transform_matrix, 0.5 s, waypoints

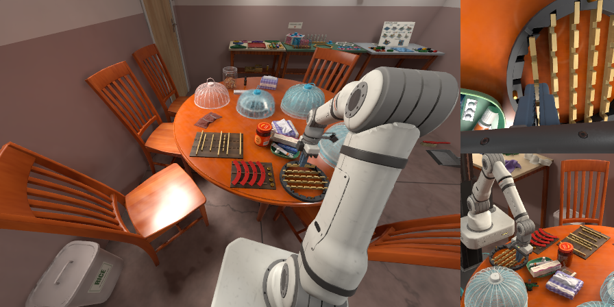R 533 -32 37, -20 -4 -98, -96 -21 20, 5. Camera 1 171 597, 66 18 -73, 26 -96 0
matrix: 0.209 -0.958 -0.198 0.533 -0.978 -0.205 -0.038 -0.032 -0.004 0.202 -0.979 0.037; gripper: 0.005

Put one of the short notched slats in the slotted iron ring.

matrix: 0.210 -0.973 -0.093 0.534 -0.978 -0.209 -0.019 -0.032 -0.001 0.095 -0.996 0.031; gripper: 0.000
